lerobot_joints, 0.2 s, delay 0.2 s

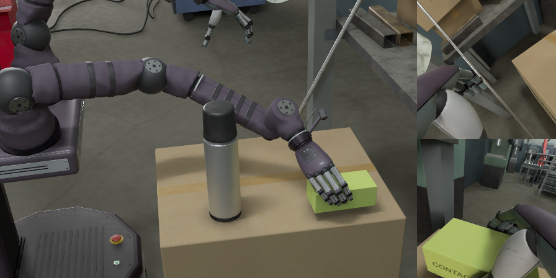R joints -17 100 -73 47 -1 34 124, 850 -373 660, 48 -16 -86, 1 -98 19, 75, tips 15 -4 140, 20 86 141, 4 85 141, -13 85 136, -28 86 121. L joints -33 24 -23 112 -54 19 55, 648 152 890, 0 0 -100, -100 0 0, 114, tips 15 24 137, 21 -109 141, 4 -109 140, -13 -110 136, -28 -111 118. Torso joints 391. Camera 397 -1625 1600, 8 86 -51, 99 -14 -7
{"right_j1.pos": -17.3, "right_j2.pos": 99.5, "right_j3.pos": -73.4, "right_j4.pos": 47.0, "right_j5.pos": -1.4, "right_j6.pos": 33.5, "right_j7.pos": 123.6, "right_grip.pos": 65, "right_thumb_x.pos": 15.3, "right_thumb_y.pos": -3.8, "right_thumb_z.pos": 139.8, "right_index_x.pos": 20.4, "right_index_y.pos": 86.4, "right_index_z.pos": 140.6, "right_middle_x.pos": 3.5, "right_middle_y.pos": 85.3, "right_middle_z.pos": 140.5, "right_ring_x.pos": -12.9, "right_ring_y.pos": 84.6, "right_ring_z.pos": 135.7, "right_little_x.pos": -27.8, "right_little_y.pos": 85.8, "right_little_z.pos": 120.8, "left_j1.pos": -32.5, "left_j2.pos": 23.9, "left_j3.pos": -23.0, "left_j4.pos": 112.5, "left_j5.pos": -53.8, "left_j6.pos": 19.0, "left_j7.pos": 54.8, "left_grip.pos": 100, "left_thumb_x.pos": 15.1, "left_thumb_y.pos": 24.4, "left_thumb_z.pos": 137.4, "left_index_x.pos": 21.0, "left_index_y.pos": -109.2, "left_index_z.pos": 140.6, "left_middle_x.pos": 4.0, "left_middle_y.pos": -109.3, "left_middle_z.pos": 140.5, "left_ring_x.pos": -12.5, "left_ring_y.pos": -110.0, "left_ring_z.pos": 135.9, "left_little_x.pos": -28.0, "left_little_y.pos": -111.1, "left_little_z.pos": 118.1, "t1.pos": 391.1}

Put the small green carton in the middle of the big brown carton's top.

{"right_j1.pos": -26.8, "right_j2.pos": 100.3, "right_j3.pos": -74.1, "right_j4.pos": 60.1, "right_j5.pos": 2.0, "right_j6.pos": 29.5, "right_j7.pos": 124.3, "right_grip.pos": 53, "right_thumb_x.pos": 15.6, "right_thumb_y.pos": 23.8, "right_thumb_z.pos": 138.7, "right_index_x.pos": 20.1, "right_index_y.pos": 71.9, "right_index_z.pos": 139.3, "right_middle_x.pos": 3.9, "right_middle_y.pos": 76.9, "right_middle_z.pos": 139.3, "right_ring_x.pos": -12.5, "right_ring_y.pos": 81.1, "right_ring_z.pos": 136.0, "right_little_x.pos": -27.7, "right_little_y.pos": 85.0, "right_little_z.pos": 121.0, "left_j1.pos": -32.6, "left_j2.pos": 23.9, "left_j3.pos": -23.1, "left_j4.pos": 112.5, "left_j5.pos": -53.9, "left_j6.pos": 19.0, "left_j7.pos": 54.9, "left_grip.pos": 100, "left_thumb_x.pos": 15.0, "left_thumb_y.pos": 24.4, "left_thumb_z.pos": 137.4, "left_index_x.pos": 21.0, "left_index_y.pos": -109.2, "left_index_z.pos": 140.6, "left_middle_x.pos": 4.0, "left_middle_y.pos": -109.3, "left_middle_z.pos": 140.5, "left_ring_x.pos": -12.5, "left_ring_y.pos": -110.0, "left_ring_z.pos": 135.9, "left_little_x.pos": -28.0, "left_little_y.pos": -111.1, "left_little_z.pos": 118.1, "t1.pos": 391.2}
